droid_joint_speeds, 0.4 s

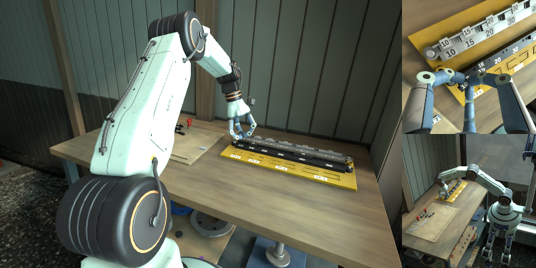R joints 84 44 71 -9 67 154, -36 -612 53, -33 1 -94, -54 82 20, 11, tips 0 -17 132, 5 3 132, -15 9 132. Torso joints 166. Base. Camera -267 171 414, 43 -81 -40, -88 -47 0

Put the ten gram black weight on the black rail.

[0.00, 0.03, 0.01, -0.07, -0.04, 0.21, 0.95, 0.000, 0.000, 0.000, 0.000, 0.000, 0.000, 0.000, 0.000, 0.000, 0.000, 0.000, 0.000, 0.000]
